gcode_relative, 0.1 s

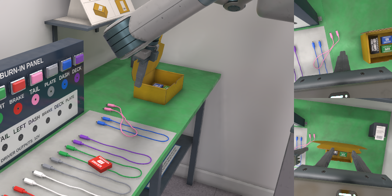R 621 -147 299, 22 4 -98, 17 -99 0, 73. L 538 100 128, 21 -2 -98, 17 -98 5, 0. Base. Camera -193 1144 629, 50 -77 -40, -82 -57 7

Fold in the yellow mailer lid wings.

T1 G91 G1 X-8.4 Y-1.9 Z-4.5 A0.0 B0.0 C0.0 S72.8
T2 G91 G1 X0.0 Y0.0 Z0.0 A0.0 B0.0 C0.0 S1.0
